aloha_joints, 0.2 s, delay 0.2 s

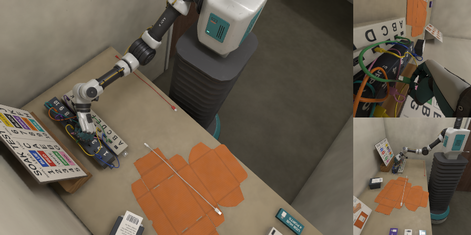R joints 36 12 60 55 -56 -124, 685 -249 934, 80 -10 -59, 8 100 -6, 0, tips 17 38 106, 19 52 108, 7 44 65, -10 43 57, -22 41 52. Torso joints 458. Base. Camera 790 218 2041, -38 -15 -91, -58 81 11
[0.635, 0.209, 1.047, 0.960, -0.974, -2.170, 0.00, 0.017, 0.038, 0.106, 0.019, 0.052, 0.108, 0.007, 0.044, 0.065, -0.010, 0.043, 0.057, -0.022, 0.041, 0.052, 0.458, 0.000, 0.000, 0.000]

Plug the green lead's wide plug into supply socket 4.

[0.606, 0.206, 1.086, 0.954, -0.934, -2.159, 0.00, 0.018, 0.043, 0.104, 0.020, 0.048, 0.106, 0.007, 0.044, 0.066, -0.010, 0.043, 0.057, -0.021, 0.041, 0.053, 0.458, 0.000, 0.000, 0.000]
